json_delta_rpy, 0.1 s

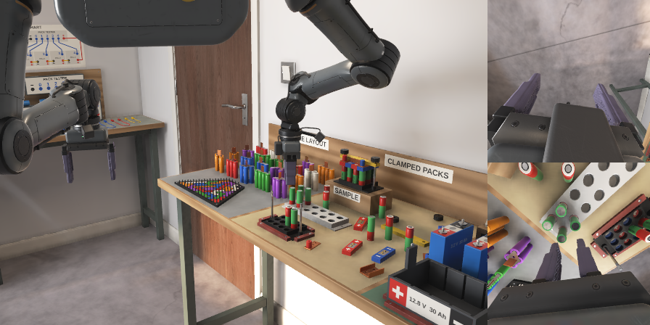R 365 -368 102, 0 0 -100, -99 17 0, 29. L 261 187 184, 0 0 -100, 0 -100 0, 94. Base. Camera -907 2 523, 95 -17 -27, -18 -98 -2

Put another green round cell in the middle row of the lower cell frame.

{"right": {"position": {"x": 3.8, "y": -1.2, "z": -1.7}, "rotation": {"roll": 0.0, "pitch": 0.1, "yaw": -3.2}}}
